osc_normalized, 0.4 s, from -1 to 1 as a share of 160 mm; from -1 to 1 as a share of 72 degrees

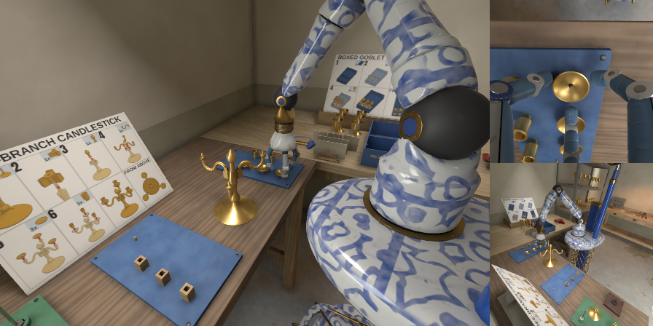R 434 -147 841, 0 -1 -100, 33 94 -1, 53, tips 0 -34 147, 29 17 147, -31 17 147. Base. Camera 65 452 1274, 58 -64 -50, -76 -65 -5

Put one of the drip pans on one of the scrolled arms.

[0.000, -0.003, -0.005, 0.000, 0.000, 0.000, 0.47, 0.000, 0.039, 0.000, -0.036, -0.021, 0.000, 0.029, -0.012, 0.000, 0.000, 0.000, 0.000]
